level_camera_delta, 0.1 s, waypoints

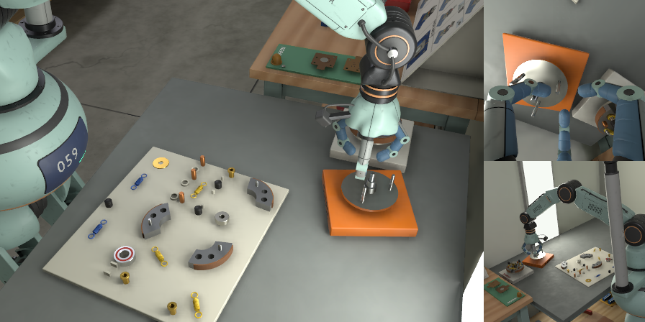R 219 649 716, 0 100 0, 32 0 95, 46, tips 0 -31 133, 27 16 132, -27 16 133. Base. Camera 717, 0 67 74, 100 0 0

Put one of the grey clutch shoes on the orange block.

R504516498500500500501t500500500i500500500m500500500 B500500500
